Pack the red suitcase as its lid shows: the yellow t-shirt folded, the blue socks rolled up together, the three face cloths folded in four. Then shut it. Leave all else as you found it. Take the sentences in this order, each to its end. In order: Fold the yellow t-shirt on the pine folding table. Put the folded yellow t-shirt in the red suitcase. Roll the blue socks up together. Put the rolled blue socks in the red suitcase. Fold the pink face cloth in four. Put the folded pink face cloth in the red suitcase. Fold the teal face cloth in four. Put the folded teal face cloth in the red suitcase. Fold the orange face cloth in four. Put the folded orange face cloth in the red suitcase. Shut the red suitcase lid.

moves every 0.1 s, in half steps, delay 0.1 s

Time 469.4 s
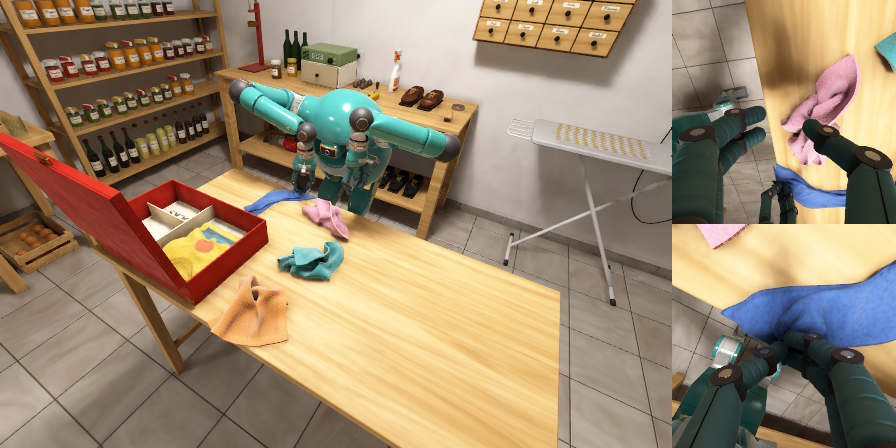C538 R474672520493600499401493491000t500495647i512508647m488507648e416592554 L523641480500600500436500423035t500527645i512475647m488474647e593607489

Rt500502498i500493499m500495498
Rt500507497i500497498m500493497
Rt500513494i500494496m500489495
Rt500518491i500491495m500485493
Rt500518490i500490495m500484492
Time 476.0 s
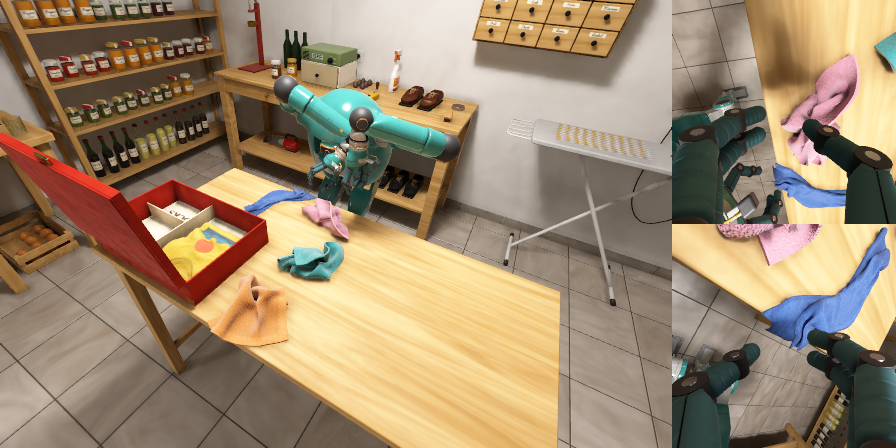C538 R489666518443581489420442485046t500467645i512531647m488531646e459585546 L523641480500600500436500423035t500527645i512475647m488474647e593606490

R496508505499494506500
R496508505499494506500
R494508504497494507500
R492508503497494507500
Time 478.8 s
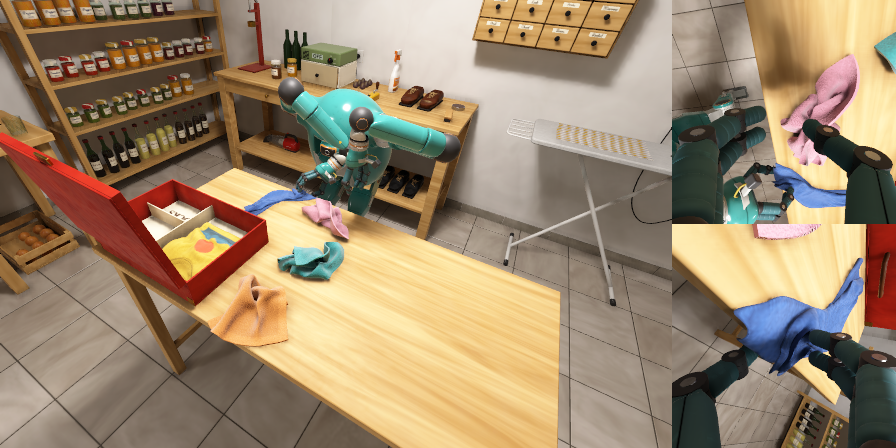C538 R477675518431566469440425473048t500467645i512532647m488532646e463586545 L523641480500600500436500423035t500527645i512475647m488474647e593606489

R496490498503500493500
R498488499502500492500e471498500
R500488500502500492500e468502498
R498488499503500495500e470504497
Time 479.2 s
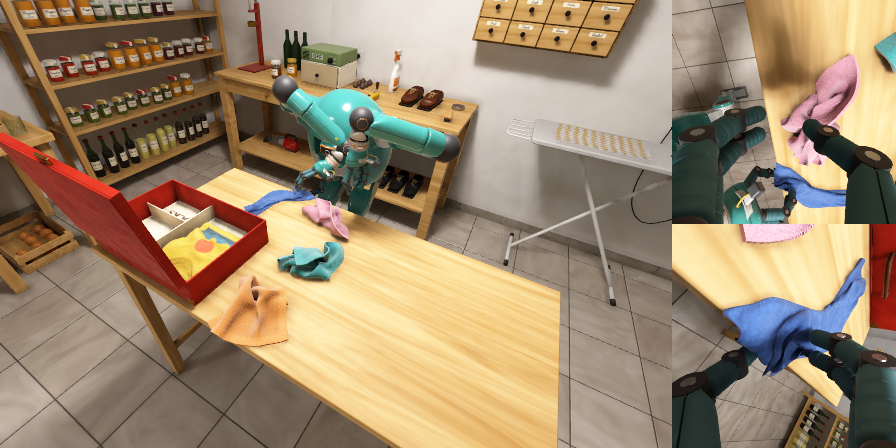C538 R476673517435570470436429472048t500467645i512532647m488532646e458585546 L523641480500600500436500423035t500527645i512475647m488474647e593606489

R498488499504500495500e474502499
R498488499503500493500
R498488499503500493500
R496488498503502493500
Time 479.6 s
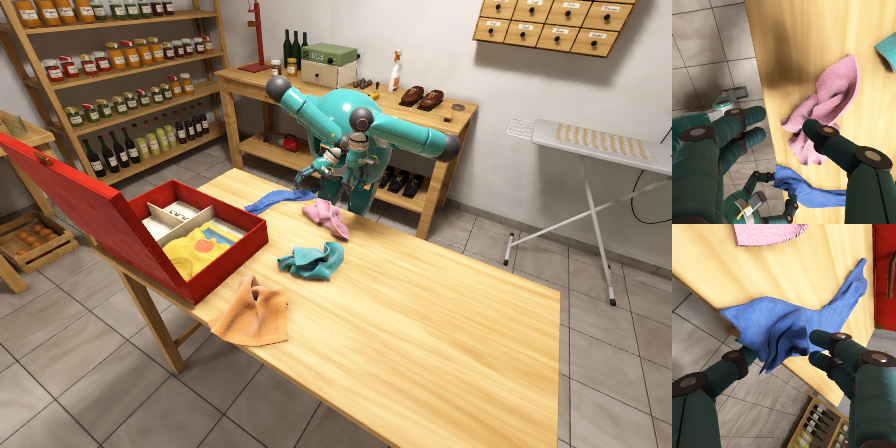C538 R476670517439574472433433470048t500467645i512532647m488532646e452585546 L523641480500600500436500423035t500527645i512475647m488474647e593606490

R496492498503502493500
R495492497503504493500
R495494497503504493500
R495496497504504491500
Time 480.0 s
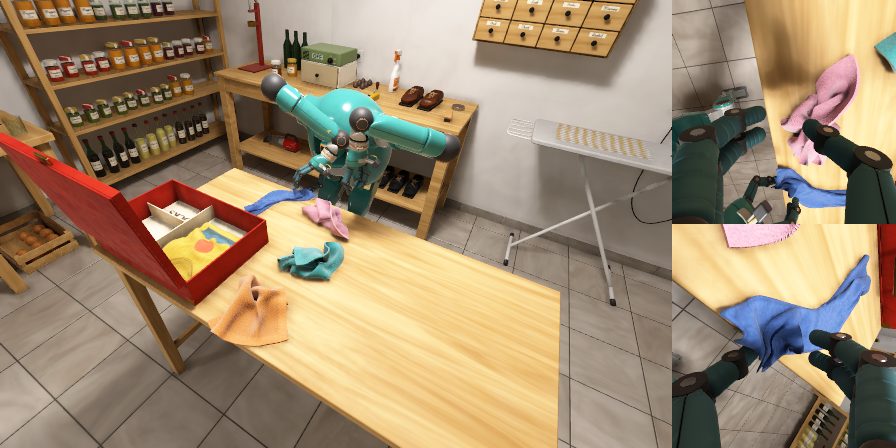C538 R475668517443578476428438470048t500467645i512532647m488532646e447584547 L523641480500600500436500423035t500527645i512475647m488474647e593606490

R494498499504502491500
R492498498502502492500
R493500497502504492500
R493500497503504493500
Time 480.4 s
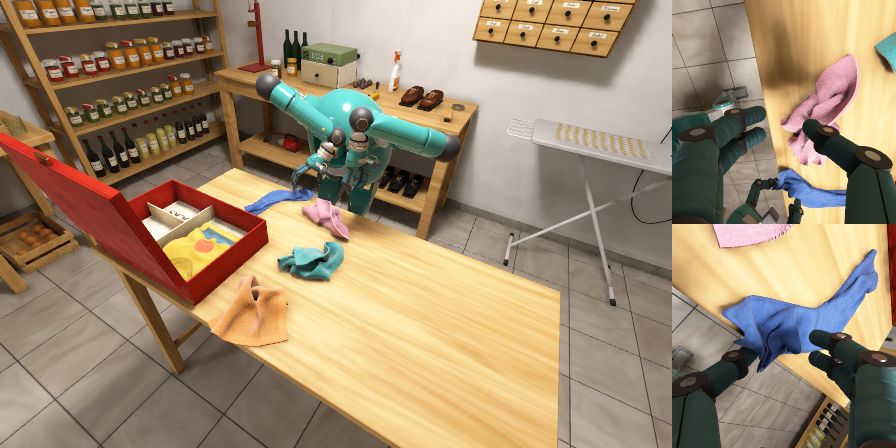C538 R473668516447582479423443470048t500467645i512532647m488532646e442584548 L523641480500600500436500423035t500527645i512475647m488474647e593606490

R493500497503504493500
R495500497503502495500
R496500498
R498500499
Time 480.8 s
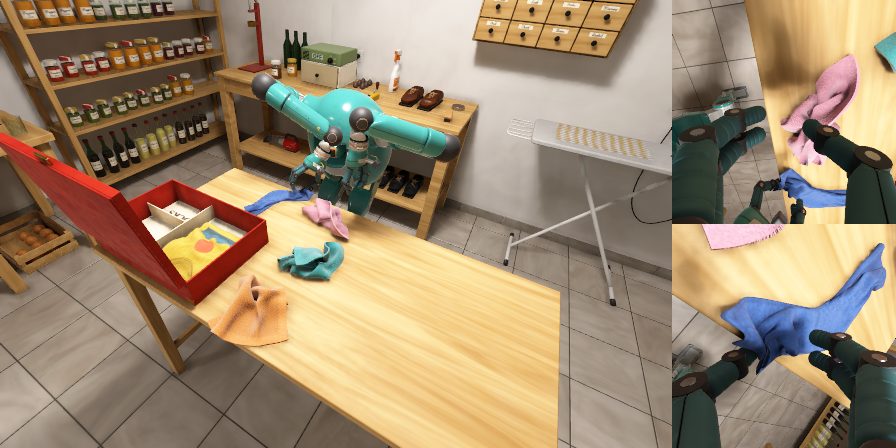C538 R472668516450585481421447470048t500467645i512532647m488532646e439585548 L523641480500600500436500423035t500527645i512475647m488474647e593606490

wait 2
R502502501501502498500t500504500i500495500m500495500
R504504502502502496500
R504504502t500504500i500495500m500495500
R504504502501500498500t500504500i500495500m500495500
